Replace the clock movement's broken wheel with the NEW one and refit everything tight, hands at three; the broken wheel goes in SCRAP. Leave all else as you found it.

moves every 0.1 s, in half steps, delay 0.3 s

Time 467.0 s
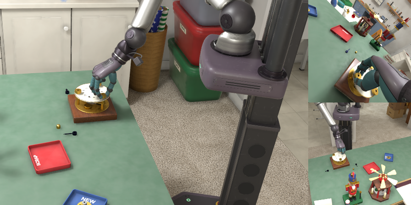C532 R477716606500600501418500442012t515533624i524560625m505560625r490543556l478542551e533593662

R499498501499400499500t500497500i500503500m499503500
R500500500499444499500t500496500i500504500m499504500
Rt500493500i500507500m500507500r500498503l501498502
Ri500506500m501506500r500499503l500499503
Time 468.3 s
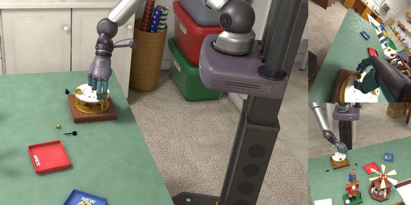C532 R477716607500600500490500400029t515524624i524568625m506569625r490541564l478540557e530603665

Rr500499501l501499501
R503498500500506500500
R501498499500544500500
R501498499500588500500
R504498498500620500500
R504496498499632501500
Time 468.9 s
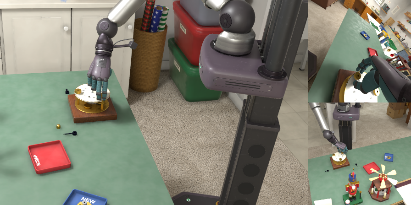C532 R476716606500600500490500401029t515524624i524568625m506569625r490540566l479539560e530603665

R504498498499636501500
R501498499499636501500e468474459
R503500500500636500500e449492452
R504500501501636499500
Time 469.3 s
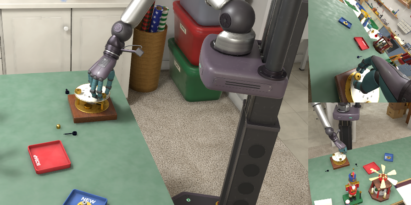C532 R476716606500600500436500423029t515524624i524568625m506569625r490540566l479539560e534596665

R504500501501636499500e427526443
R504500498503636500500
R503500497501636499500e425550440
R503498497501634499500
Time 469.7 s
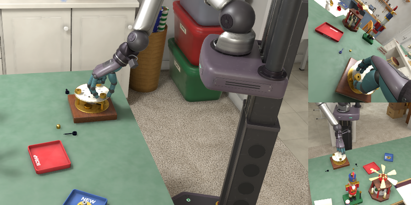C532 R476716606500600498400499493029t515524624i524568625m506569625r490540566l479539560e527593658

R503500497501634499500e439560448
R504500496501636499500
R503500494500636497500
R501500496499636499500e467566474
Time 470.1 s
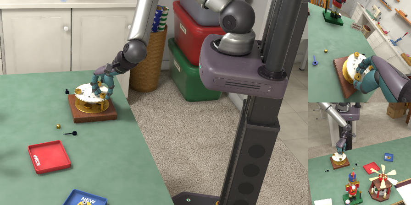C532 R476716606499600499426500567029t515524624i524568625m506569625r490540566l479539560e515600648

R500500497499636499500
R500500497500636500500
R500500500500636500500
R500500500499634499500e503550520
